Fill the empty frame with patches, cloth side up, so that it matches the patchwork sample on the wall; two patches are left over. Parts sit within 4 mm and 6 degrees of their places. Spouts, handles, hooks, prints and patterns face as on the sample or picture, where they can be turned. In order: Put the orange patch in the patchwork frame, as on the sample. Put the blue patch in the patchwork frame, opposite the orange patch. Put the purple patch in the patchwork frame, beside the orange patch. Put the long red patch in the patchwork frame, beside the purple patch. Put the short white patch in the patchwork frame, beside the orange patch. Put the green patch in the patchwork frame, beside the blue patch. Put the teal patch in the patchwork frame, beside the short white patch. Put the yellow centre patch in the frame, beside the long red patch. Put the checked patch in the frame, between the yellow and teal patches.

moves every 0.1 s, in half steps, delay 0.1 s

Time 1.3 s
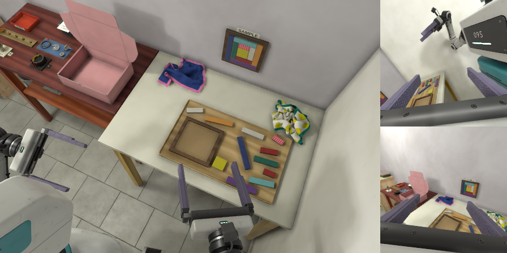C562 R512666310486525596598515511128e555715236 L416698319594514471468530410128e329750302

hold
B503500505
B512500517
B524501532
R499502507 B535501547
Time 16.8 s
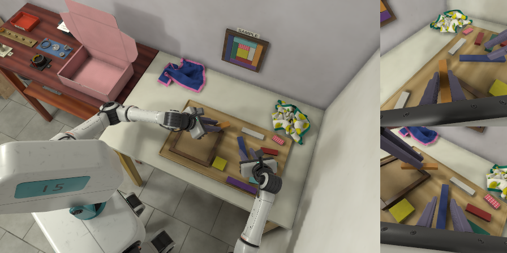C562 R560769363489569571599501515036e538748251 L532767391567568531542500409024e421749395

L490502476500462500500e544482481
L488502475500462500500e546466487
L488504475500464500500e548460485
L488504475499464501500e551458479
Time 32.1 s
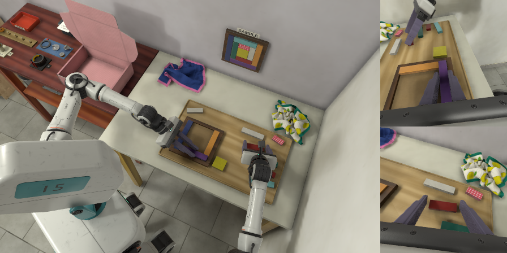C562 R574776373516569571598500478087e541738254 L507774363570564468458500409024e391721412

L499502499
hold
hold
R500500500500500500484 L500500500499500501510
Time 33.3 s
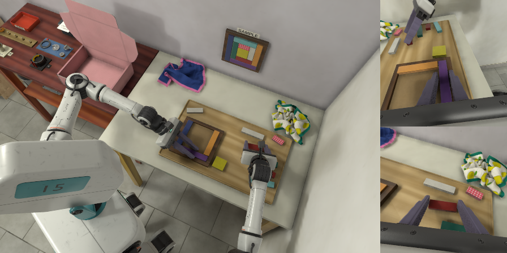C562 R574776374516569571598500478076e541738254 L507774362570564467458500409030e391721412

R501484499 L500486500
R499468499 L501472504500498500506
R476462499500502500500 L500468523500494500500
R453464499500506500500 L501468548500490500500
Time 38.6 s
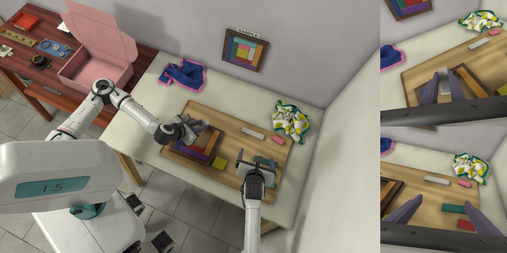C562 R575767356525564573595500467114e542735235 L517767392554564554571500430024e425721401

R542514491 L509506462500466500500e583488443
R523508494 L508506463500468500500e570486445
L508508466500472500500e559484448
L505510474500480500500e543486458
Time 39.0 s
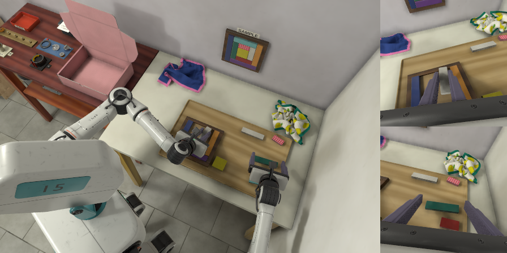C562 R584769355524564573595500468114e542735235 L519768383539564566586500450024e441718389

L505508483500486500500e529490470
Le515490484
hold
L500498500
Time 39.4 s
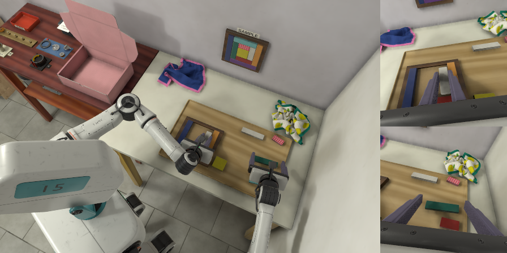C562 R583770355525564573595500468114e542736235 L520770380532564570591500458024e445716385

hold
R501502501
R502514507 L499506499
R502526513 L499512499e503496497
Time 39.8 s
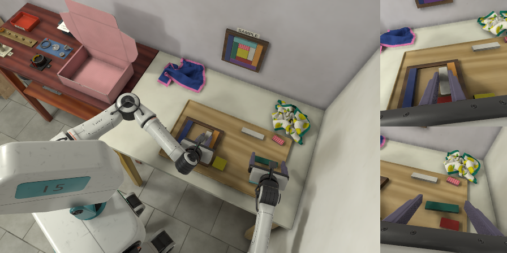C562 R584770355525564573595500468114e542737236 L520770380533564569591500457024e445716385

R503528508 L500514500e504490496
R501522504 L501512499e504492496
R501512501 L501510499e503498497
R501504501503500500484 L503506497500500500510
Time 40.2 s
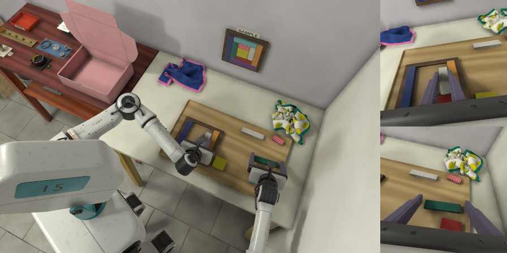C562 R584775357525564573595500468114e541738237 L520773380533564569591500457024e445715384

R500504500 L501502499500500500506
R499504499500500500500
R500502500 L500500500
hold
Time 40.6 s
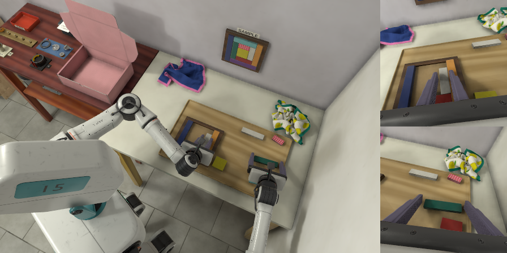C562 R584776357525563574595500468102e541739237 L520773380533564569591500457032e446715384

hold
hold
R500500500500500500494
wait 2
R500484500 L500488500
R497466500500498500500 L499478501500502500506
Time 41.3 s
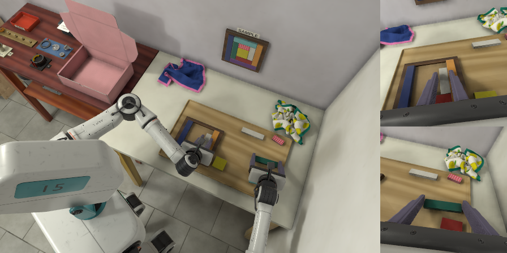C562 R584775357525563574595500468102e541738237 L521772379533564569590500457030e446715384

R485462504500492500500 L496472510500508500500
R469468512500484500500 L495470520501516499500
R449478518500476500500 L493472530501524499500
R435482524500470500500 L491474538501532499500
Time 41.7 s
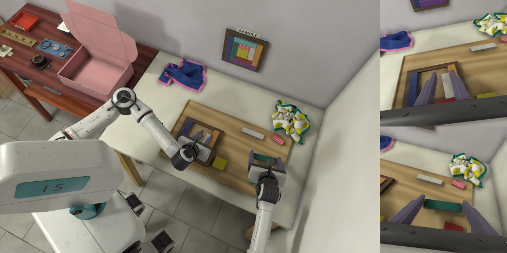C562 R577768359516563576598500479102e542736237 L519766383541563566585500447036e439710391

R430486524500466500500 L489474543501536496500
R428488525500464500500 L489476543501536496500
R428492525500464500500 L488478541503536497500
R427496524499464501500 L488478541503536497500
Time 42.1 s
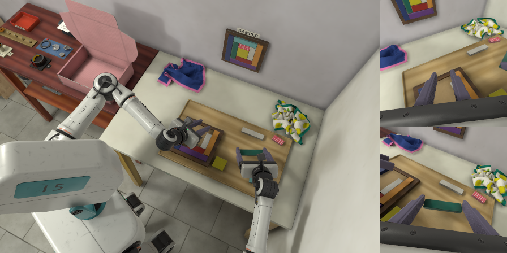C562 R560765365493563577600500509102e542736242 L517760394561561551564499423036e419707404

R427496524499464501500 L489480543501536496500
R430496524500464500500 L489482543501536496500e400492528
R428498522501464501500 L488484541501536496500
R428498522501466501500 L488482541500536497500
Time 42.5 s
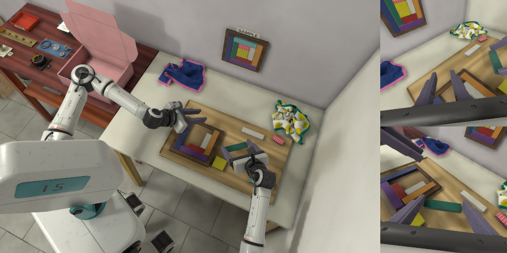C562 R545765370474563573594500533102e542738250 L514756402573558535544498410036e398706411

R428500522500466500500 L488486541501536499500
R430502524500464500500 L489486540503536497500
R434504522500466500500 L489488537501534496500
R438504518500470500500 L488488536501532496500
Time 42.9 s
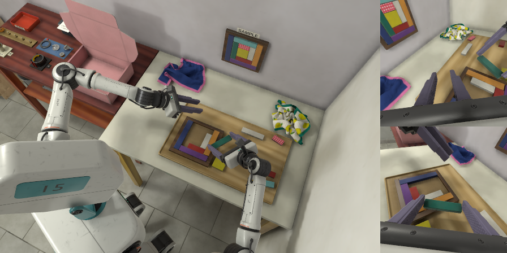C562 R530765375455563564582500557102e540739261 L512753411581557514519498402036e383705411

R441506518500472500500 L488492533503530497500
R439506519500470500500 L492492531503528497500
R437508519500468500500 L495494528503524497500
R432512521500468500500 L493498521501520499500
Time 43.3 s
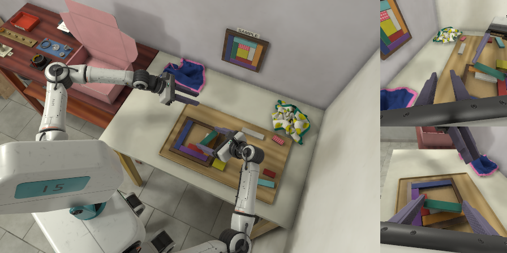C562 R516766379442563552566500575102e536738273 L510751419584554498498500400036e379706411

R432512521499468499500 L495500511501514499500
R437512519499470499500
R447512518500474500500 L500500500500502500500
R462512513500480500500
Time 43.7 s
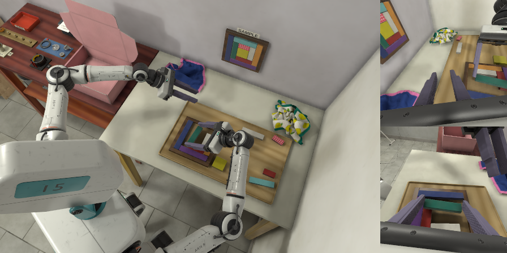C562 R502769383431563536547500588102e530737287 L509751420584554493492500400036e379709411

R476510507500488500500
R489506503
hold
R500500500500500500500
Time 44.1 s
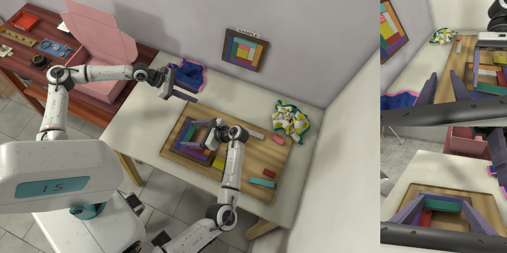C562 R499770384430563533542500591102e528736290 L509751420584554493492500400036e379709412

hold
R500500500
R500506500
R500510500
R500512500
R500512500
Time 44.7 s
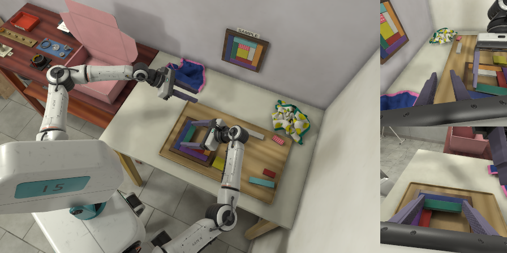C562 R499772384430563533542500591102e527737290 L509751420584554493492500400036e379709412

R497508500
R496504499
hold
R500500500500498500500
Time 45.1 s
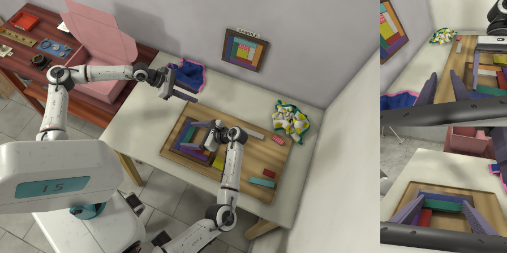C562 R498773384430563533542500591102e527738290 L509751420584554493492500400036e379709412

hold
R500498500
hold
R500500500500500500510
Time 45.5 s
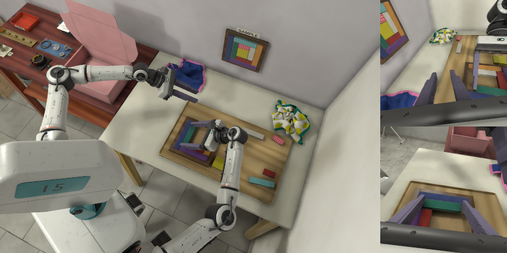C562 R498773384429563532542500591102e527738290 L509751420584554493492500400036e379709412

R500500500500500500506
hold
hold
hold
hold
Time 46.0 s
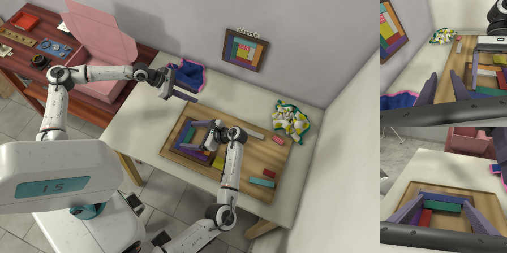C562 R498773384429563532541500591108e527738290 L509751420584554493492500400036e379709412

hold
R500492500
R501480499500502500460
R516474498500508500460
R534474497500514500476
R556478493500524500500
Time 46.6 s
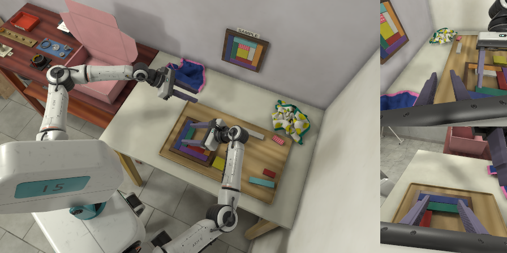C562 R501769384431563535545500589068e530736287 L509751420584554493492500400036e379709412

R573480490500532500500
R583484489500536500500
R588486490500536500500 L501500499
R588488490500536500500 L511498486
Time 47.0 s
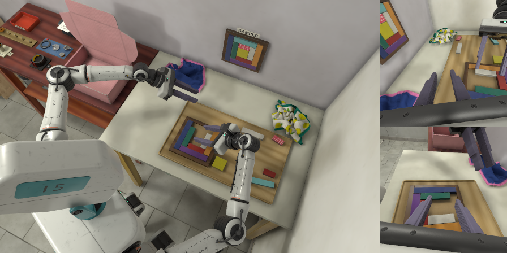C562 R520764382443563553568500573062e536736276 L509751420584554493492500400036e379709412

R589490489499538499500 L524496467500502500500
R589492489497538500500 L540496447500504500500
R589492489500538500500 L553500431500504500500
R588494490500538500500 L560504421500504500500
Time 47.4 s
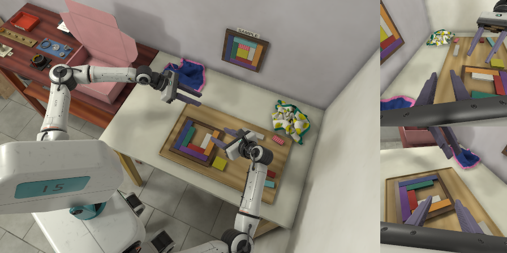C562 R540762379461564566587501550062e540735265 L517751409584554491489500401036e386706412

R587498487499536499500 L562504418500504500500
R589498489499536499500 L562508418500504500500
R589498489500538500500 L562508418500504500500e575472483
R587500487500538500500 L562510418500504500500e576478479
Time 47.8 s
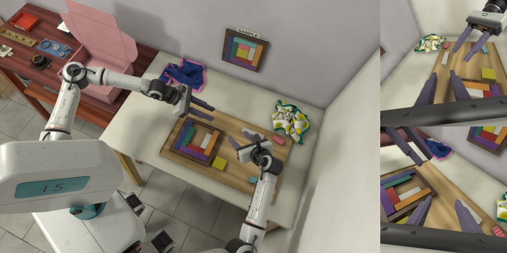C562 R557762377479565573596501527062e542733259 L530752393583554489487500401036e402701409

R587502487499538499500 L562512418500504500500e577486475
R589504489499538499500 L561516420500504500500
R589504489499538499500 L561516420500504500500
R589506489499538499500 L562520418499504499500
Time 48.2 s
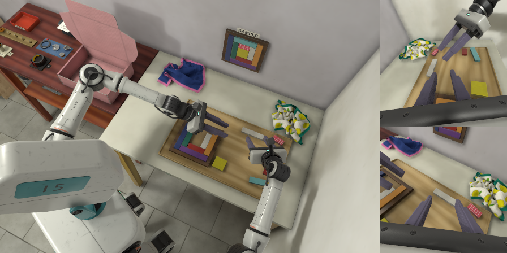C562 R577762374501565576600501498062e543731257 L543755375583554486483500401036e420700403

R589506486500538500500 L562520418499504499500e573520462
R582510487500536500500 L562520421500504500500
R573512490499532499500 L564522420501504499500
R558510492499524499500 L562526418501504499500
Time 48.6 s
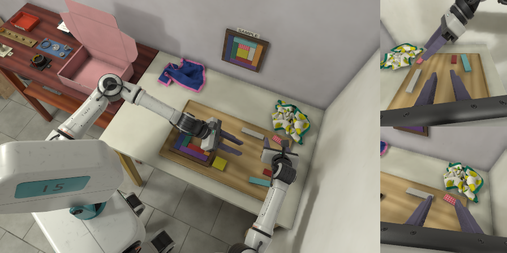C562 R595764371521566572596501471062e543730259 L558760356582554483480500402036e436706393

R542508494499518499500 L561528420500504500500e565526438
R524506495499510499500 L558526426499504499500e558524437
R506502500500504500500 L551526433e553526437
R500500500 L540524450500502500500
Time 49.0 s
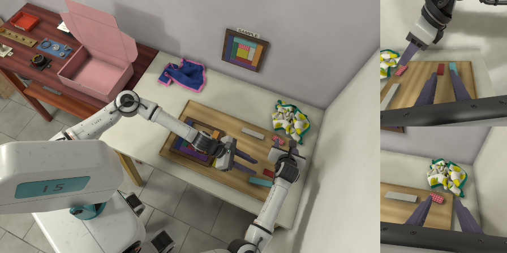C562 R603766370530566569592500460062e542729261 L571766339582554480477500403036e450711379

L529520464
L517510480501502499500
hold
hold
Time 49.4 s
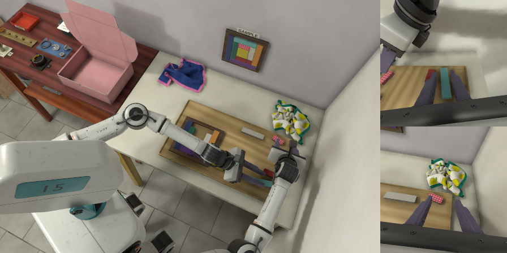C562 R603766370530566569592500460062e542729261 L576769332582554479475500403036e453714373

hold
hold
hold
L507514498
L513528498
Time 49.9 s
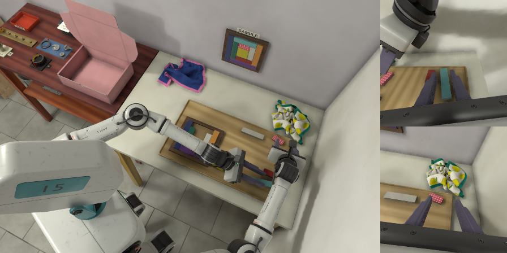C562 R603765370530566569592500460062e542729261 L577770332582554479475500403036e454715372

L510530498499498501500
L504522499500498500484
L503514500
hold
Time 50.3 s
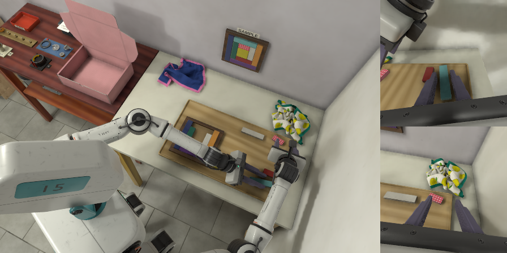C562 R603766370530566569592500460062e542729261 L578776332582554480476500403027e455719370

L500502500
hold
hold
L499502501499500501494
hold
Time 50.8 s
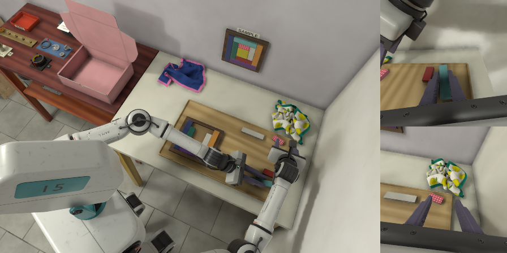C562 R603766370530566569592500460062e542729261 L578776332582554480476500403024e455719370

L500502500500500500500
hold
hold
L500484500
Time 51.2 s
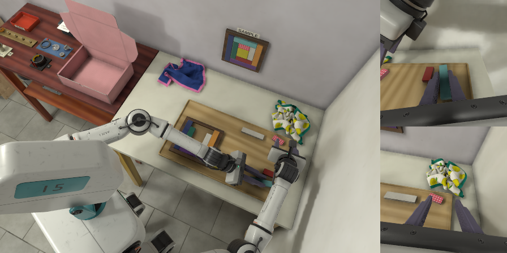C562 R603765370530566569592500460062e542729261 L578776332582554480476500403024e455719370

L497468503
L483460514500502500500
L469464532500504500500
L451472550500506500500e459468563
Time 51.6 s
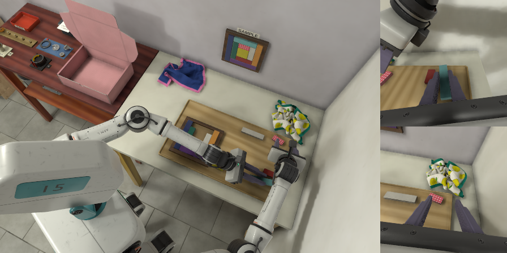C562 R603766370530566569592500460062e542729261 L576769334582554479475500403024e452714376

L437480562500506500500e443468573
L430486569500506500500e433476575
L428490572499508501500e429484570
L428494572499508501500e427490563
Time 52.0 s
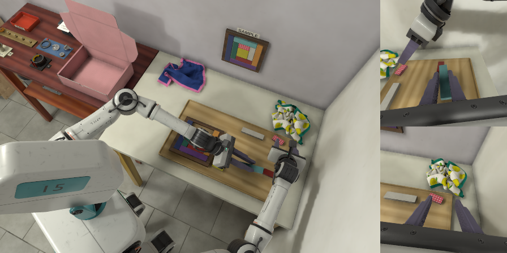C562 R603766370530566569592500460062e542729261 L562765348581554476471500404024e438708392

L428496572500508500500
L429498570500508500500
L430500572500508500500
L429506573500506500500
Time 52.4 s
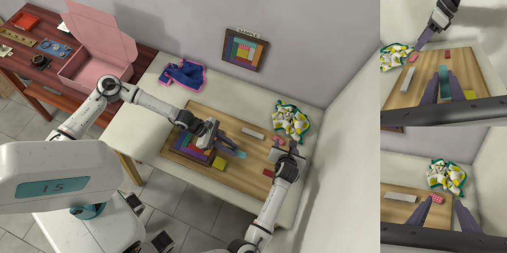C562 R603766370530566569592500460062e542729261 L546764364579554471466500406024e420712404

L428508572500506500500
L429510570500508500500
L432514570500508500500
L436516566500506500500
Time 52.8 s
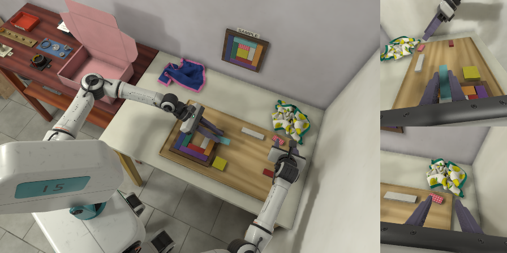C562 R603766370530566569592500460062e542729261 L530766381578553468461500408024e401721410

L443516559501506501500
L458516546
L472514532500502500500
L485508516500502500500
